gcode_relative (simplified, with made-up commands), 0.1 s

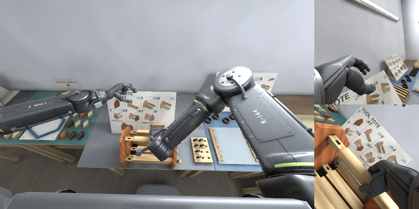R 352 26 171, -2 0 -100, 98 17 -2, 11, tips 14 23 104, 20 49 105, 5 45 103, -9 38 48, -18 32 45. L 491 127 354, 10 -74 -66, -83 31 -47, 34, tips 12 -16 105, 20 -63 106, 5 -62 105, -8 -33 55, -18 -32 49. Base. Camera 131 5 739, 63 1 -78, 2 -100 0

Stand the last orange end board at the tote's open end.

T1 G91 G1 X0.0 Y0.0 Z0.0 A0.0 B0.0 C0.0 S0.6
T2 G91 G1 X12.8 Y17.7 Z-3.7 A-3.8 B7.5 C7.5 S34.2
